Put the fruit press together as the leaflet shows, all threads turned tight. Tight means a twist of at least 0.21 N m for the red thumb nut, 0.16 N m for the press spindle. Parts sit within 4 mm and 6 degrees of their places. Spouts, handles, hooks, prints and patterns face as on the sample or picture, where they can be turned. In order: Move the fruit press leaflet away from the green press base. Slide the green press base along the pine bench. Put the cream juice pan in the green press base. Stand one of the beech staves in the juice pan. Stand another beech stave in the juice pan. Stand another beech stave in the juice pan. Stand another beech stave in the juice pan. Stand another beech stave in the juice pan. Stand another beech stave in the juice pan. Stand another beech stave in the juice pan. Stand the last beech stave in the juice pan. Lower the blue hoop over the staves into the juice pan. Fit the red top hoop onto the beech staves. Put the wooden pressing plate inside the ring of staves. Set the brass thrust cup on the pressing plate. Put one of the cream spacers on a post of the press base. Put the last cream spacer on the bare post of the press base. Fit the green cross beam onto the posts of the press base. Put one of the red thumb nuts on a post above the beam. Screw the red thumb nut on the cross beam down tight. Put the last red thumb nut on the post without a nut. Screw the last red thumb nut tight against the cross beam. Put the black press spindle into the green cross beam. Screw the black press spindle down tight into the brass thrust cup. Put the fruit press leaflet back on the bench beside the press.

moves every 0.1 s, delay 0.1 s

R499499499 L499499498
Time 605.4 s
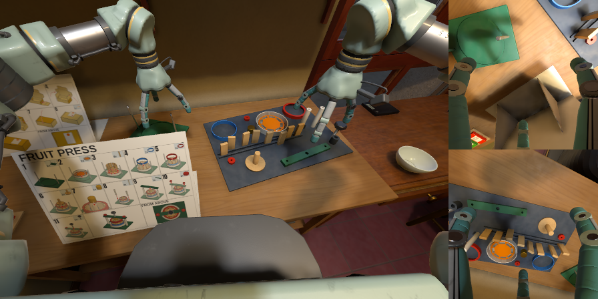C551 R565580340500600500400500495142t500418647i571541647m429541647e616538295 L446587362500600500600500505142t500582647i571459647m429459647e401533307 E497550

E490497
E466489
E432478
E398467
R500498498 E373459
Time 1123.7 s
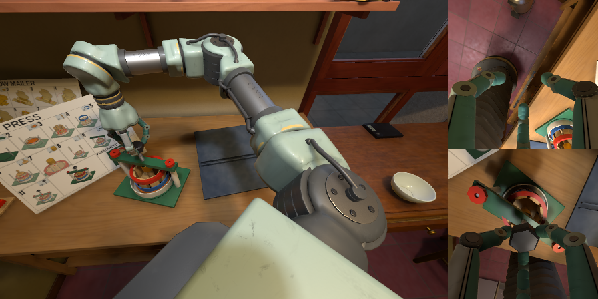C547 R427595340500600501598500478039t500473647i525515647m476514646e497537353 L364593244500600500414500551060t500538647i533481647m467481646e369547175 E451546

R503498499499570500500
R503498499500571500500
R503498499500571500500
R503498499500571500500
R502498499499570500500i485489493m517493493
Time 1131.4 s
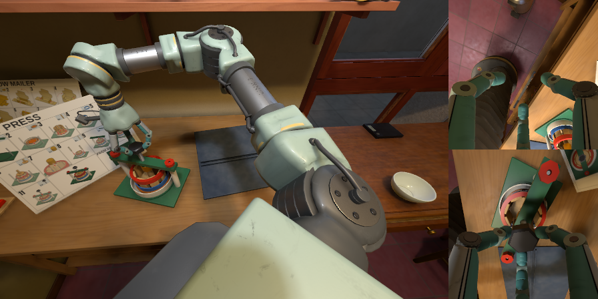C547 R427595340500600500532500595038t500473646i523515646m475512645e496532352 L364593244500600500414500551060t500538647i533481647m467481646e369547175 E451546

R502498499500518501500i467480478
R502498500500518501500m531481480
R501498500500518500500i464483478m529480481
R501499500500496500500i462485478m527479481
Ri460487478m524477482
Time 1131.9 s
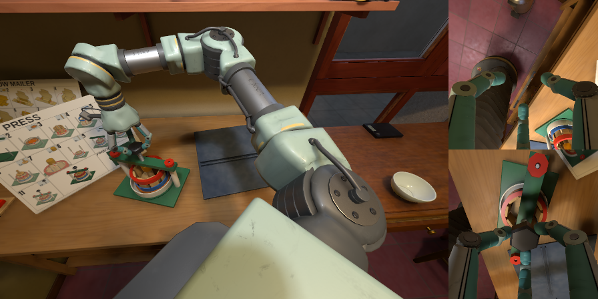C547 R427595340500600500552500585038t500474645i528510646m481516645e497533353 L364593244500600500414500551060t500538647i533481647m467481646e368547175 E451546

hold
Ri460485476
hold
Rt500516493i475489488m518486490
Rt500503499i495498499m503497499
Rt500499500i501500500m499500500
Rt500498500i502501500m498501500
R501497500t500497500i502502500m498501500
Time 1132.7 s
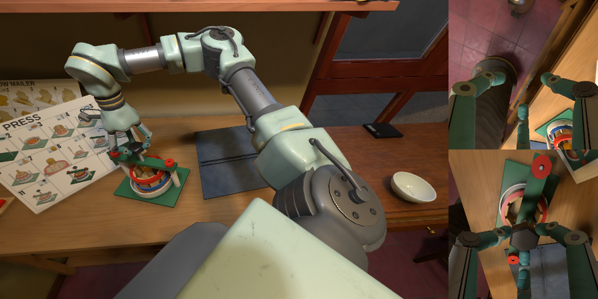C547 R427595340500600500545500589042t500472646i528513646m477516645e497532352 L364593244500600500414500551060t500538647i533481647m467481646e368547175 E451546

R500491499t500494500i504504500m494503500
R501482499t500491500i505505500m491503500
R506471499t500493501i503504500m492502501
R515466500
R528467501
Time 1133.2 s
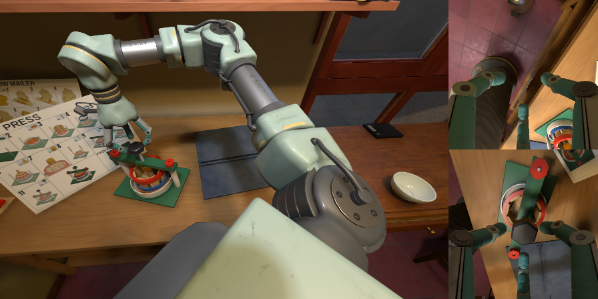C547 R427589340500600500545500589058t500463646i533518646m469519646e497530352 L364593244500600500414500551060t500538647i533481647m467481646e369547175 E451546

R537472501i500501500
R541478501
R541481501
R544483501
R550484503
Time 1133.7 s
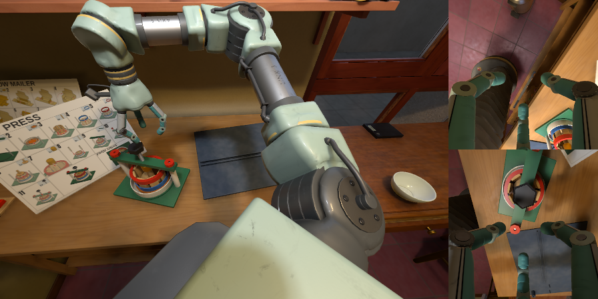C547 R442579340500600501545500589059t500462647i533519646m468519646e510523354 L364593244500600500414500551060t500538647i533481647m467481646e368547175 E451546

R558489504
R560495506
R556500506
R550505507
R548510507
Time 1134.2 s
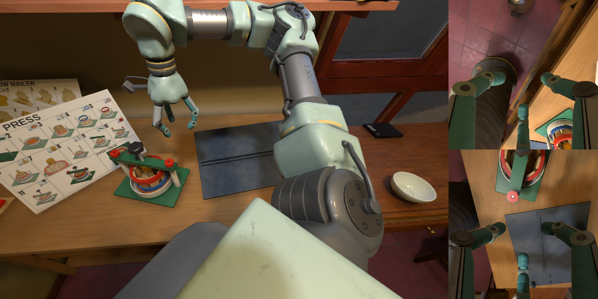C547 R465576343499600500545500589059t500462647i533519646m468519646e532523356 L364593244500600500414500551060t500538647i533481647m467481646e368547175 E451546

R545516506
R538526504
R527531502
R515530500
R506522499
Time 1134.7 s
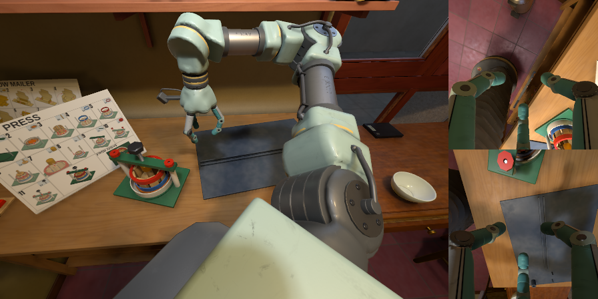C547 R480585345500600500545500589059t500462647i533519646m468519646e549531356 L364593244500600500414500551060t500538647i533481647m467481646e368547175 E451546

R502512499
hold
hold
hold
B501501498
B503504489
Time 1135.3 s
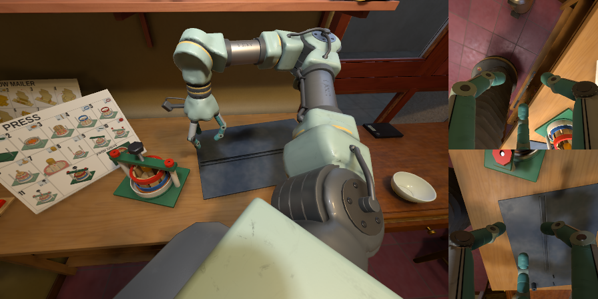C547 R481590345500600500545500589059t500462647i533519646m468519646e551534356 L364593244500600500414500551060t500538647i533481647m467481646e368547175 E451546

R500499499 B506510475
B510516459
B514521446
B518525435
B520528427
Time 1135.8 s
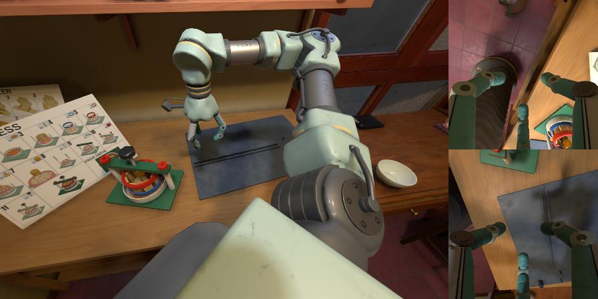C547 R481590345500600500545500589059t500462647i533519646m468519646e550534357 L363593244499600500414500551060t500538647i533481647m467481646e367547175 E451546

B522529422
B522529421
B521528424
B519526430
B517523438
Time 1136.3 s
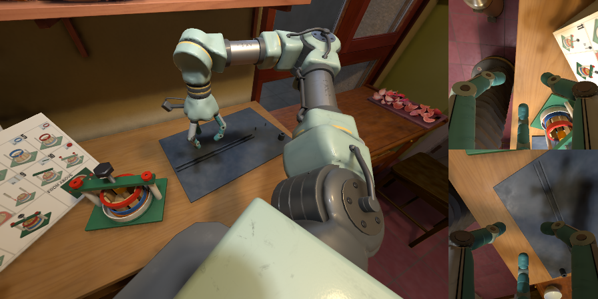C547 R481590345500600500545500589059t500462647i533519646m468519646e551534357 L364593244500600500414500551060t500538647i533481647m467481646e368547175 E451546

B513519450
B509514463
B505508479
hold
hold
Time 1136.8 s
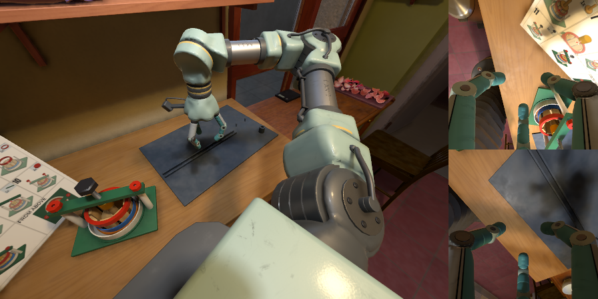C547 R482590345500600500545500589059t500462647i533519646m468519646e552534357 L364593244500600500414500551060t500538647i533481647m467481646e369547175 E451546

hold
hold
hold
hold
hold
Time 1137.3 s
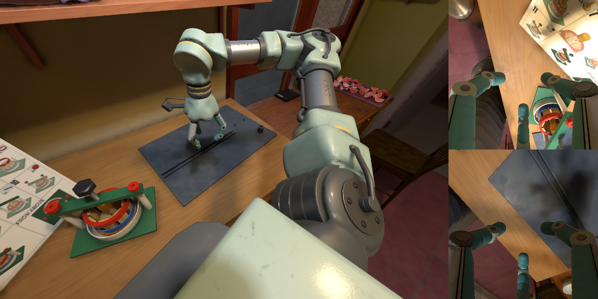C547 R481590345500600500545500589059t500462647i533519646m468519646e551534356 L364593244500600500414500551060t500538647i533481647m467481646e368547175 E451546

hold
hold
E507500
E527498
E559496
E594493
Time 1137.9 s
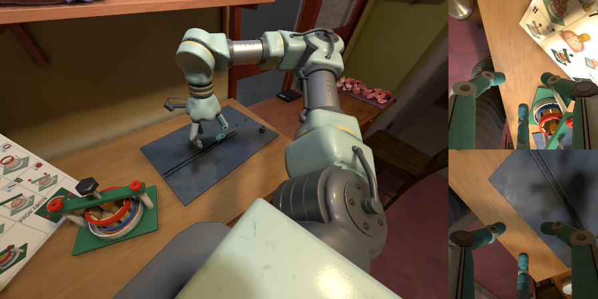C547 R484590345500600500548500588059t500462647i533519646m468519646e554534355 L364593247500600500415500553060t500538647i533481647m467481646e367547178 E452546

E624491
E641490
E644490
E632491
E606493
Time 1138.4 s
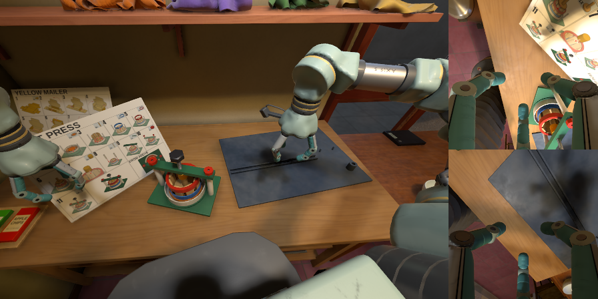C544 R552591332500600500588500547059t500462647i533519646m468519646e616535301 L398594317500600500459500591060t500538647i533481647m467481646e362548258 E486543

E569495
hold
hold
hold
hold
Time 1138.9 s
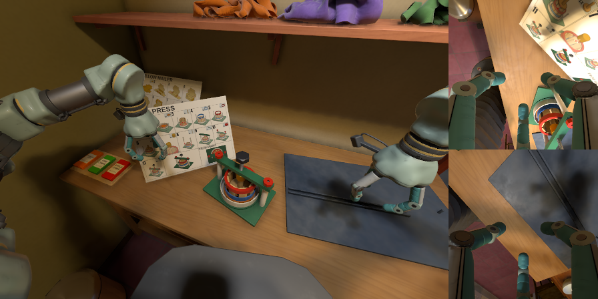C543 R587592304500600500599500511059t500462647i533519646m468519646e635536252 L439595346500600500495500600060t500538647i533481647m467481646e383549305 E508542

hold
hold
R493498499500498500500t500497500i502502500m497501500 L501496504501499498500
R485497500500495500500t500490500i509505500m491505500 L502493509502498495500
R470498500500490500500m491505500 L503488519503497491500
R457501499500485500500 L504483528504496488500
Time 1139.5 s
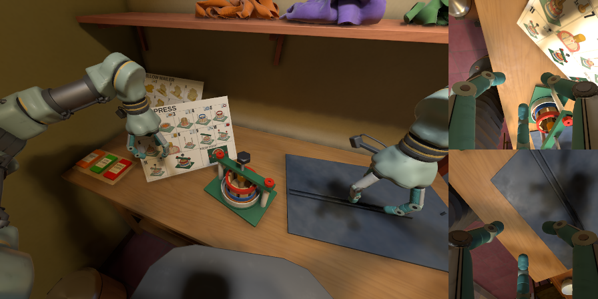C543 R585591303500600500599500514070t500456647i537521646m463521647e635535252 L440594349503600502494499600060t500538647i533481647m467481646e383549306 E508542

R443510495500481500500i503502500 L506478536505495484500
R434521492500478500500 L508474540505494482500
R429530489500476500500 L508474542505493481500
R427534489500475501500 L508475542505493481500
R427536491500475501500 L508476544505493480500
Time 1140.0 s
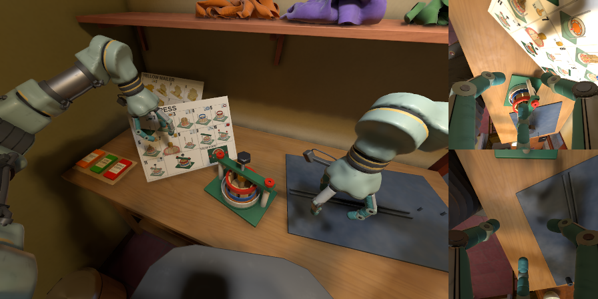C543 R560599301501600500591499542079t500452647i541524646m459524646e626534270 L444584365526596509485495599060t500538647i533481647m467481646e386550307 E508542

R427538494500475501500 L508477545505493479500
R429540499500476501500 L508480542505494480500
R431542503500476501500 L507483539504495481500
R433545509500477501500 L508487539504495481500
R436547512500477501500 L509490543504494480500
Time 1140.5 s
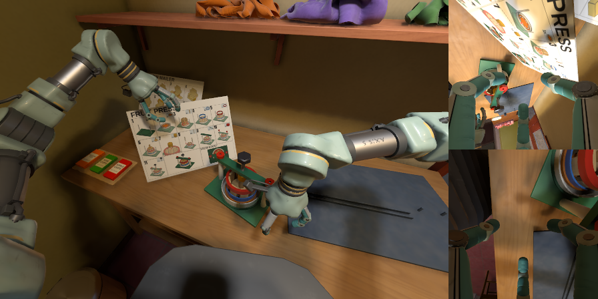C543 R530616300501600500570500571079t500452647i541524646m459524646e602542297 L448576383551584517475495597060t500538647i533481647m467481646e392552312 E508542

R438548514501478501500 L509498543503494479500
R441548514501479501500 L509505540503494481500
R449546510501482501500 L508509530502496485500
R458543506500485501500 L506507521502497490500
R472534502500490501500 L504503510
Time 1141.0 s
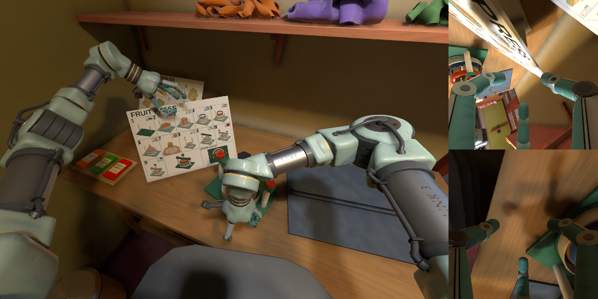C543 R505636306500600500545500589079t500452647i541524646m459524646e574555310 L451576400570567524468500595060t500538647i533481647m467481646e402557318 E508542

R482524500501493500500 L503500503501499498500
R491512499
hold
hold
R501499500
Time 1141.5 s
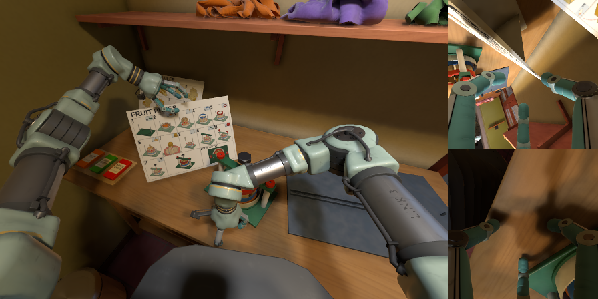C543 R498645306501600500538500593079t500452647i541524646m459524646e564562312 L452577403572564525467500594060t500538647i533481647m467481646e405558319 E508542

hold
hold
hold
R502499498 L501498496
L502498496
hold
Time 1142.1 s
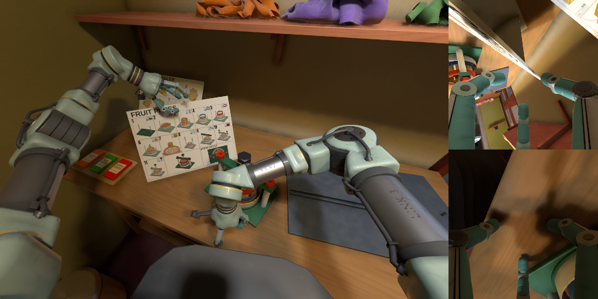C543 R498645307500600500538500593079t500452647i541524646m459524646e564562312 L452577402572565525467500594060t500538647i533481647m467481646e405558319 E508542

R501499499
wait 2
R501499499 L502504497
L503509496
L503516496500500499500
L502519497
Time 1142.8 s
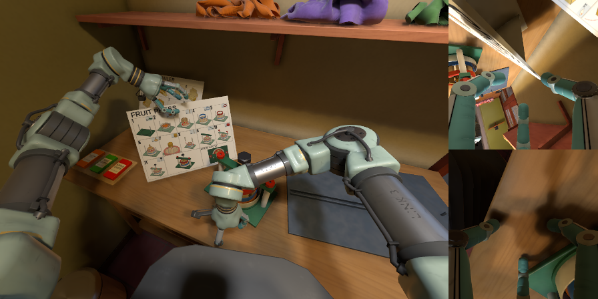C543 R499645307500600500538500592079t500452647i541524646m459524646e564562312 L452578402572565525467500594060t500538647i533481647m467481646e404559319 E508542

L502519498
L501516498
L501509497
L501504497
hold
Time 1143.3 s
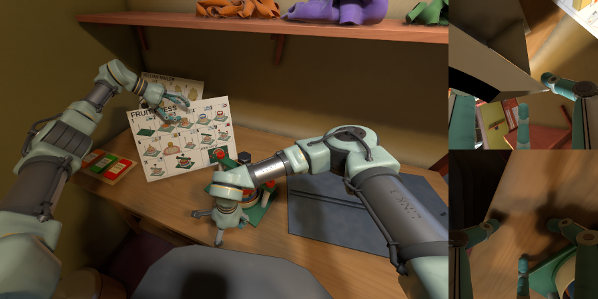C543 R499645307500600500538500592079t500452647i541524646m459524646e564562312 L453586402573564525467500594060t500538647i533481647m467481646e403564318 E508542

hold
hold
L501498499t500495500i495503500m504502500
hold
L501498499t500495500i495503500m504502500
L501498499t500495500i495503500m504502500
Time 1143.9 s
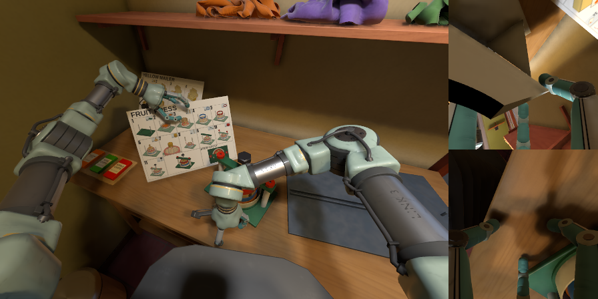C543 R499645307500600500538500592079t500452647i541524646m459524646e564562312 L453586402573564525467500594052t500534647i530483647m470483646e403564318 E508542

L500498500t500495500i495503500m504502500
L500498501t500495500i495503500m504502500
L500498501t500495500i495503500m504502500
L500498501t500495500i495503500m504502500
L500498501t500495500i495503500m504502500
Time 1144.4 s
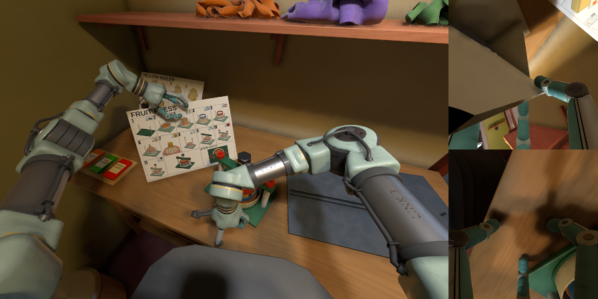C543 R499645307500600500538500592079t500452647i541524646m459524646e564562312 L452586403573564525467500594038t500527647i523487647m475486646e404563319 E508542

L500498502t500495500i495503500m504502500
L500499502500500501500t500495500i495503500m504502500
L500498501t500495500i495503500m504502501
L500498501t500495500i495503500m504502501
L500498501t500495500i495503499m504503500
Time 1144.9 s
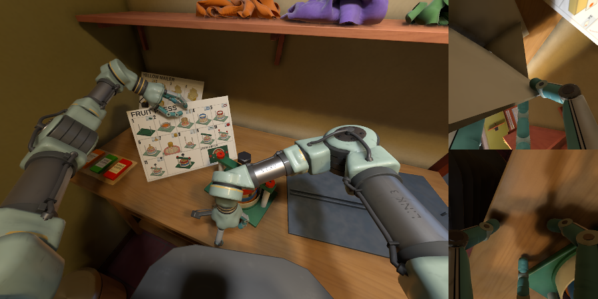C543 R499645307500600500538500593079t500452647i541524646m459524646e564562312 L452586405572564525467500594024t500519647i516491647m481489647e407561320 E508542

Lt500495500i495504500m505503500
L500499500t500500499i495504499m505503499
Lt500501499i495504499m505503499
Li495505499m505503500
L501498498i496504500
